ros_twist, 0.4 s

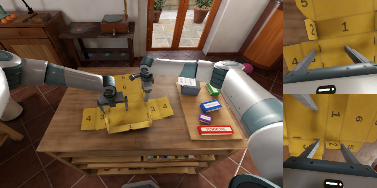R 684 -118 44, 14 1 -99, 99 3 14, 92. L 602 79 16, 14 0 -99, 3 -100 0, 127. Base. Head -9 49. Camera 130 -12 688, 65 -10 -75, -15 -99 0

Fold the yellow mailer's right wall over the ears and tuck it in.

right_twist: {linear: {x: -0.050, y: -0.001, z: 0.061}, angular: {x: 0.01, y: 0.00, z: 0.00}}
right_gripper: {position: 0.080}
left_twist: {linear: {x: 0.000, y: 0.000, z: 0.000}, angular: {x: 0.00, y: 0.00, z: 0.00}}
left_gripper: {position: 0.128}
cmd_vel: {linear: {x: 0.000, y: 0.000}, angular: {z: 0.000}}
head: {pan: 0.00, tilt: 0.00}
